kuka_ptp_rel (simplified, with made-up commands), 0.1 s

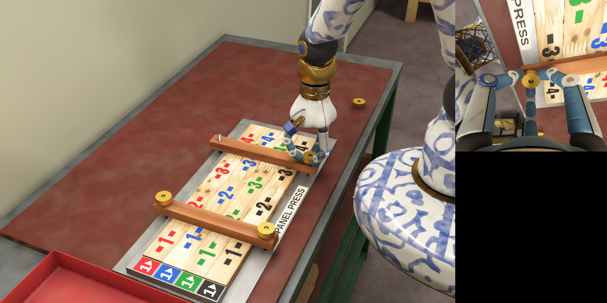R joints -46 21 -53 141 34 30 5, 344 -12 73, 0 0 -100, 76 -65 0, 25, tips 0 -21 146, 17 11 146, -18 10 146. Torso joints 562. Base. Camera 89 854 722, 38 -72 -58, -90 -44 -3

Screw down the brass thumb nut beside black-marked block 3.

PTP_REL {A1 -1.39, A2 1.63, A3 -2.58, A4 -0.34, A5 2.78, A6 1.83, A7 8.54}
GRIP(10.0)
